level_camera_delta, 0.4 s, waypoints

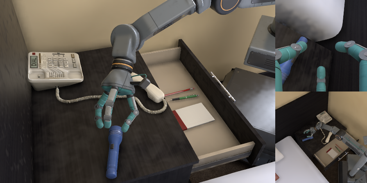R -66 550 466, -17 56 -81, -91 -41 -10, 61, tips 0 -38 147, 33 19 146, -33 19 146. Camera 815, 1 68 74, 100 -1 0

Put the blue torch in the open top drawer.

R500580501500500500501t500500499i500500500m500500500
